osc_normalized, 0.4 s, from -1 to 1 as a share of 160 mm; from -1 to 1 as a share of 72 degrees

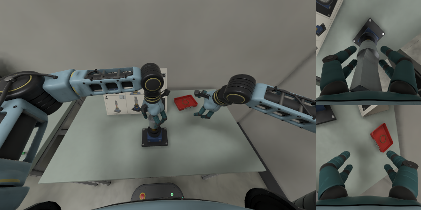R 461 -238 206, 46 9 -88, 85 -34 41, 80, tips 18 -48 131, 19 48 131, -19 48 131, -19 -48 131. L 401 1 202, 0 0 -100, -76 -65 0, 52, tips 19 34 131, 19 -34 131, -19 -34 131, -19 34 131. Base. Camera 131 -5 607, 66 -3 -75, -5 -100 0

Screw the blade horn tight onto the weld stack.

[0.000, 0.000, 0.000, 0.000, 0.000, 0.000, -0.44, 0.000, 0.000, 0.000, 0.000, 0.000, 0.000, 0.000, 0.000, 0.000, 0.000, 0.000, 0.000, 0.008, -0.006, 0.000, 0.001, 0.001, -0.069, 0.67, 0.001, -0.086, 0.001, 0.000, 0.085, 0.001, 0.000, 0.086, 0.001, 0.000, -0.085, 0.000, 0.000, 0.000, 0.000]
